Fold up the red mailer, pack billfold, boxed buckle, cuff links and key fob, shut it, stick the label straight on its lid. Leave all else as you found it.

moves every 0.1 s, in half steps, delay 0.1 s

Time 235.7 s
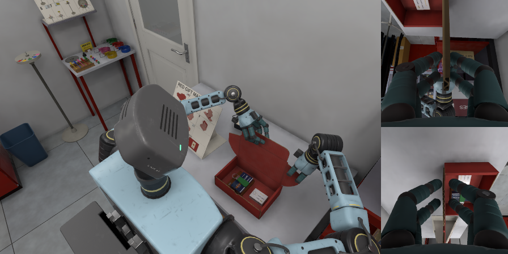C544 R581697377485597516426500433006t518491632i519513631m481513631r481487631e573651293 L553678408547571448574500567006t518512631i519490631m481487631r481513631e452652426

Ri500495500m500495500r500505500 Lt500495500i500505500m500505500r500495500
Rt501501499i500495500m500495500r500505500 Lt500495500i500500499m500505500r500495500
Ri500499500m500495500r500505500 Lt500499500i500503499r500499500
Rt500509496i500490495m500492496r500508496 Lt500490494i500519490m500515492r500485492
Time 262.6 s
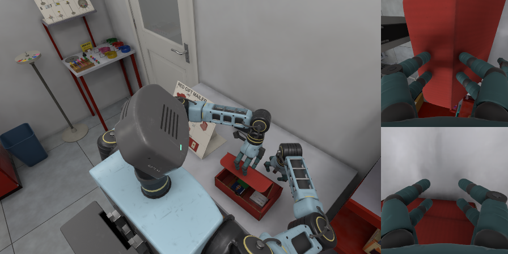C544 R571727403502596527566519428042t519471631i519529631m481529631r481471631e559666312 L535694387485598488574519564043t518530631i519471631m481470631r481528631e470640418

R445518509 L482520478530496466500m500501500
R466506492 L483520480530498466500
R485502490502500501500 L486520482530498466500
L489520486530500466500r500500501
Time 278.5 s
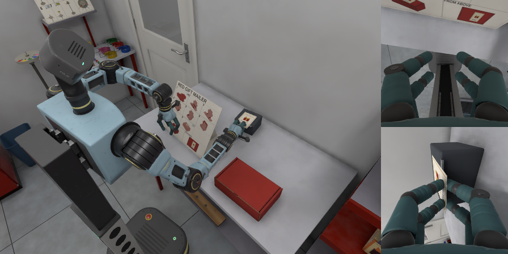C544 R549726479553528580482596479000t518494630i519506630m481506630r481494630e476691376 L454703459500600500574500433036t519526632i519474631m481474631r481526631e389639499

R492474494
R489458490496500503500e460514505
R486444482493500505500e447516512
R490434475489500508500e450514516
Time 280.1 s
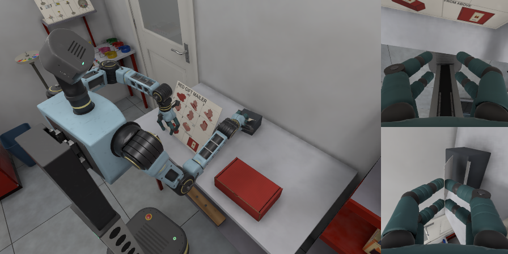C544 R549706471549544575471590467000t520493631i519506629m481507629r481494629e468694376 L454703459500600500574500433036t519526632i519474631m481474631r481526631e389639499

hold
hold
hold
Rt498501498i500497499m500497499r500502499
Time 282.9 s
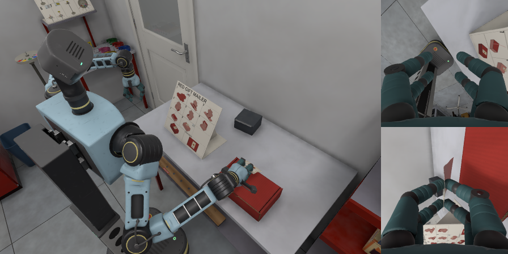C544 R535697386555552565461585465000t519494630i519507631m481505630r481492629e436683322 L411680503500600500599500510036t519526632i519474631m481474631r481526631e334629503

hold
L499500497500498500500
hold
hold
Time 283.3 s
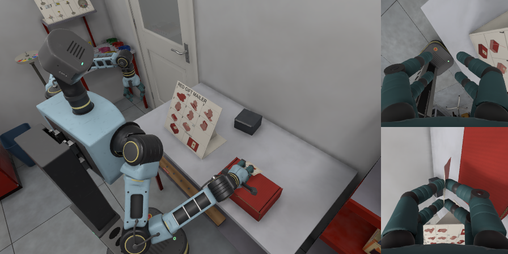C544 R536697385555552565461585465000t519495630i519507631m481505630r481492629e435683322 L411681503500600500599500511036t519526632i519474631m481474631r481526631e334629503

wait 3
R499500497
hold
hold
R499500497
hold
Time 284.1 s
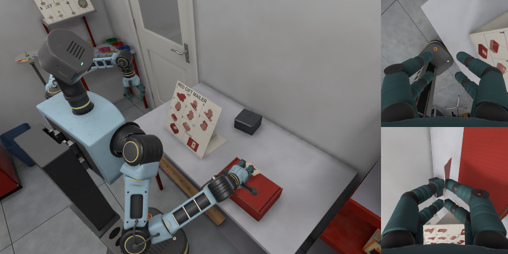C544 R536697385555552565461585465000t519495630i519507631m481505630r481492629e435683322 L411681503500600500599500511036t519526632i519474631m481474631r481526631e335629503

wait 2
R499498502 B500500499
R498498504 B500500498
R497498505500498500500 B500499497
R496500507 B500499496
R497500510500496500500 B501499495
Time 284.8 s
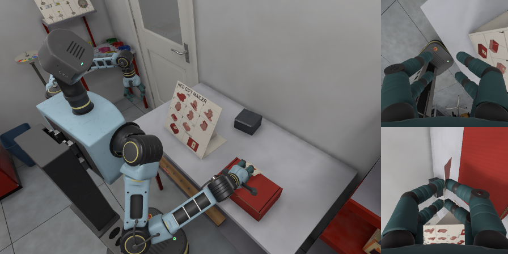C544 R536697385555553565461585465000t519495630i519507631m481505630r481492629e436683321 L412681503500600500599500510036t519526632i519474631m481474631r481526631e336629504

R498500513 B501500494
R497500516500496500500 B501499493
R495498520500496500500 B501499491
R494498522500496500500 B501499490
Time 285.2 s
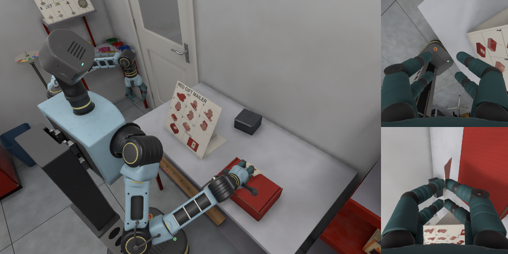C544 R536697385555553564461585465000t519495630i519507631m481505630r481492629e436683321 L414681502500600500600500509036t519526632i519474631m481474631r481526631e339629505

R496500522502494501500 B501499490
R494500526 B501498489
R495500529500494500500 B501498488
R494498530500494500500 B501498487
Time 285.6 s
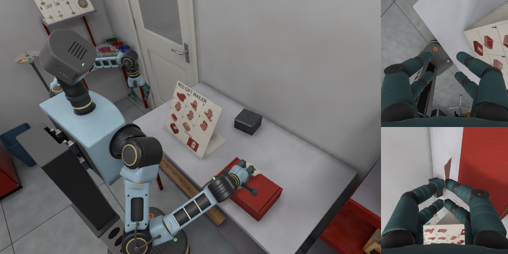C544 R536697385556553565460585465000t519495630i519507631m481505630r481492629e436684320 L419681501500600500600500505036t519526632i519474631m481474631r481526631e343629506

R493498532500492500500 B501498486
R492498534500492500500 B501498485
R492500539500492500500 B501498484
R492500539500492500500 B501498483
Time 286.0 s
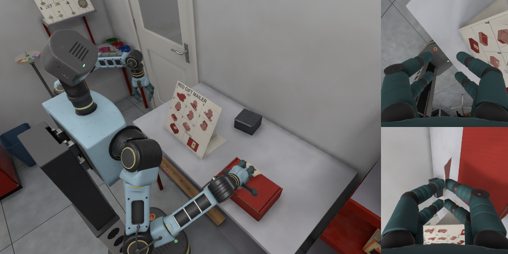C544 R536697385555553564460585465000t519495630i519507631m481505630r481492629e437686319 L424681500500600500600500501036t519526632i519474631m481474631r481526631e349629508

R492500543500490500500 B501497483
R492498543500490500500 B502497482
R492498545500490500500 B502497481
R492500547502490501500 B502498480
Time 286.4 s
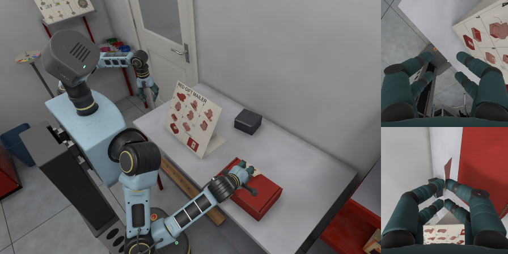C544 R536697384555553564460585465000t519495630i519507631m481505630r481492629e438687318 L431681498500600500600500496036t519526632i519474631m481474631r481526631e357629510

R492498549500490500500 B502498480
R489498550500490500500 B502497479
R490498553500488500500 B502497478
R490500553503488499500 B502497478
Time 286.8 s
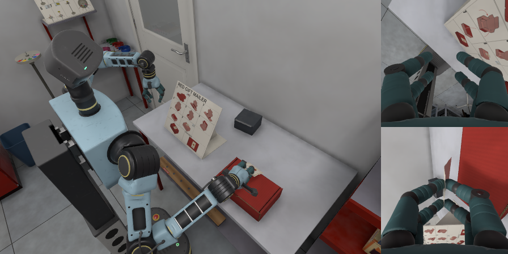C544 R536697384556553564460585465000t519495630i519507631m481505630r481492629e439689317 L439681495500600500600500490036t519526632i519474631m481474631r481526631e366629512

R491500556503488499500 B502497477
R488498556500488500500 B501496477
R489498559500488500500 B502496476
R487498558500488500500 B502497476
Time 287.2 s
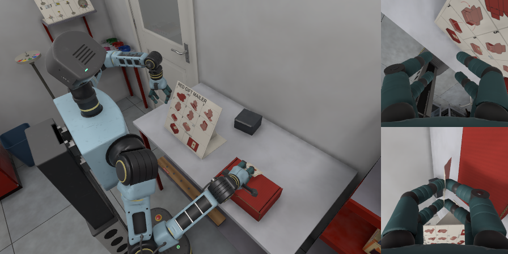C544 R536697384556553564460585465000t519495630i519507631m481505630r481492629e440690316 L448681492500600500599500484036t519526632i519474631m481474631r481526631e376629513

R489500559500488500500 B502497475
R488500561500488500500 B502497475
R488498561500486500500 B502496475
R489498564502486501500 B502496475
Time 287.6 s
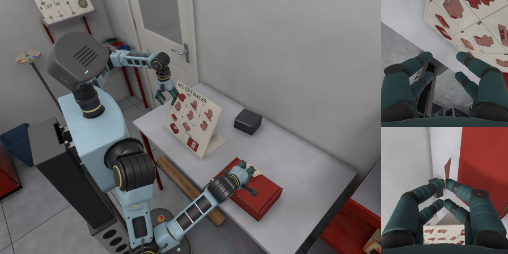C544 R536697384556553564460585465000t519495630i519507631m481505630r481492629e441692315 L457681487500600500597500476036t519526632i519474631m481474631r481526631e386629513

R489498564500486500500 B502496474
R487498563500486500500 B502497474
R487498563500486500500 B502497474
R486498565500486500500 B503496474
